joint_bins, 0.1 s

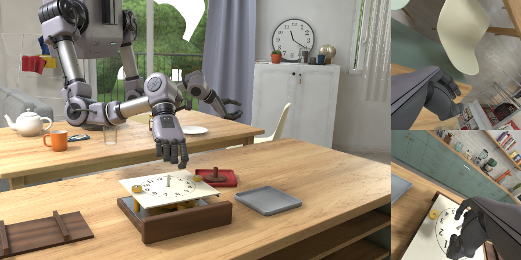R joints 20 16 89 -14 -86 49, 547 -457 966, 0 0 -100, 59 -81 0, 19, tips 15 24 109, 23 71 110, 5 44 74, -11 40 66, -27 38 60. L joints 4 4 111 154 69 34, 558 308 999, 84 55 4, -3 -2 100, 17, tips 15 -31 124, 22 -62 125, 5 -63 125, -12 -63 121, -32 -64 109. Torso joints 537. Base. Camera 891 -1374 1301, -29 93 -23, 95 31 2

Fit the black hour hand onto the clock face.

127 128 130 140 136 105 42 128 128 128 128 127 129 128 128 128 128 128 128 128 128 128 128 128 128 128 128 128 44 128 128 128 128 128 128 128 128 128 128 128 128 128 128 128 128 128 128 128
